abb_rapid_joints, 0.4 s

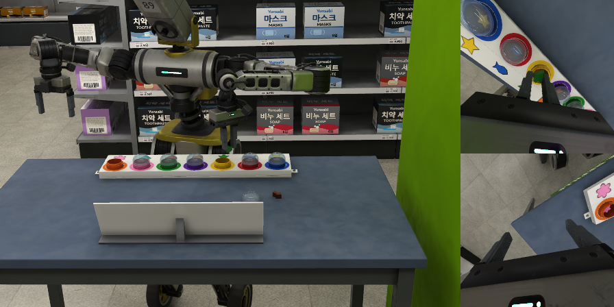R joints 142 77 -124 122 -72 99 -134, 331 -330 173, 0 0 -100, 4 100 0, 110. L joints 98 76 -89 137 97 -95 -70, 297 265 100, 0 1 -100, 75 -66 -1, 20. Torso joints 366. Base. Camera 1926 822 779, -88 -30 -38, -31 95 -2
T_ROB_R: MoveAbsJ [142.4,77.0,-124.0,121.9,-72.0,99.1,-134.5], vmax, fine, tool0;
T_ROB_R: g_MoveTo 110.0;
T_ROB_L: MoveAbsJ [97.8,75.6,-89.0,136.7,97.4,-94.9,-70.1], vmax, fine, tool0;
T_ROB_L: g_MoveTo 19.9;
Set_torso [366.4];
Set_base [0.0,0.0,0.0];

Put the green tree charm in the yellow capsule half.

T_ROB_L: MoveAbsJ [94.6,71.7,-90.4,139.3,94.0,-91.9,-67.8], vmax, fine, tool0;
T_ROB_L: g_MoveTo 16.3;
